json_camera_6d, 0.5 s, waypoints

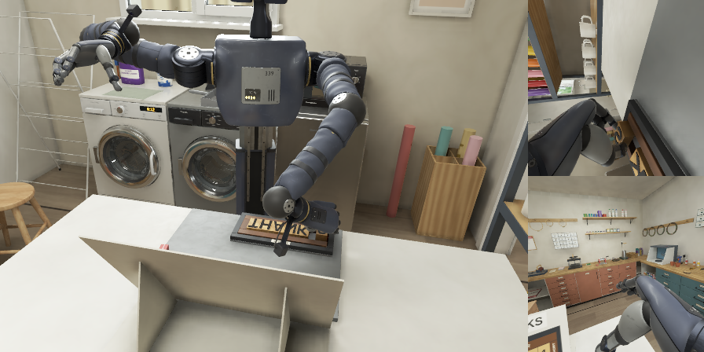R -388 -213 836, 24 91 -35, -75 -6 -66, 96, tips 15 -12 123, 21 106 124, 4 106 125, -13 107 122, -28 104 102. L 159 143 1001, 13 29 95, -98 -13 18, 15, tips 15 -25 124, 15 -64 125, 7 -45 63, -10 -42 56, -22 -42 51. Base. Camera 627, 3 -89 -45
{"right": {"position": [-0.388, -0.213, 0.836], "rotation": [0.619, -0.421, -0.663, -0.749, -0.059, -0.660], "gripper": 0.096, "thumb": [0.015, -0.012, 0.123], "index": [0.021, 0.106, 0.124], "middle": [0.004, 0.106, 0.125], "ring": [-0.013, 0.107, 0.122], "little": [-0.028, 0.104, 0.102]}, "left": {"position": [0.159, 0.143, 1.001], "rotation": [-0.170, 0.948, -0.268, -0.976, -0.125, 0.177], "gripper": 0.015, "thumb": [0.015, -0.025, 0.124], "index": [0.015, -0.064, 0.125], "middle": [0.007, -0.045, 0.063], "ring": [-0.010, -0.042, 0.056], "little": [-0.022, -0.042, 0.051]}, "base": [0.000, 0.000, 0.000]}

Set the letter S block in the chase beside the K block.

{"right": {"position": [-0.388, -0.213, 0.836], "rotation": [0.618, -0.421, -0.663, -0.749, -0.059, -0.660], "gripper": 0.096, "thumb": [0.015, -0.012, 0.123], "index": [0.021, 0.106, 0.124], "middle": [0.004, 0.106, 0.125], "ring": [-0.013, 0.107, 0.122], "little": [-0.028, 0.104, 0.102]}, "left": {"position": [0.158, 0.147, 0.999], "rotation": [-0.179, 0.923, -0.341, -0.976, -0.124, 0.178], "gripper": 0.000, "thumb": [0.017, -0.045, 0.118], "index": [0.018, -0.045, 0.119], "middle": [0.007, -0.045, 0.063], "ring": [-0.010, -0.042, 0.056], "little": [-0.021, -0.041, 0.051]}, "base": [0.000, 0.000, 0.000]}
